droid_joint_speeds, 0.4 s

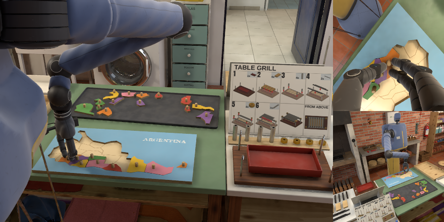R joints 75 32 -116 127 -67 -34 148, 451 -103 838, 5 3 -100, 84 54 6, 7, tips 0 -16 176, 15 16 178, -15 11 177. Torso joints 875. Base. Camera -636 -547 1670, 86 5 -50, 5 -100 -2

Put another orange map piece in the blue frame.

[0.00, 0.00, 0.00, 0.00, 0.00, 0.00, 0.00, 0.86, 0.000, -0.016, 0.002, 0.000, 0.000, 0.000, 0.000, 0.012, 0.002, 0.000, 0.000, 0.000, 0.000]
